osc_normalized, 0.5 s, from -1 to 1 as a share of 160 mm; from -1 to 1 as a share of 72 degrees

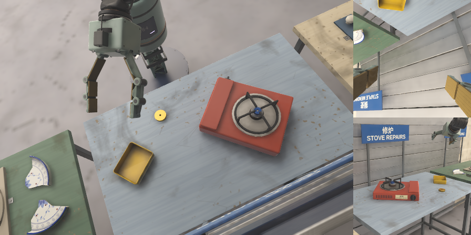R 774 -235 403, 75 -47 -47, 62 75 24, 148. Camera 1117 -104 943, -41 4 -91, 40 91 -14

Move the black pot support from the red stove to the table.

[0.057, 0.456, -0.179, 0.451, 0.042, -0.189, 0.27]
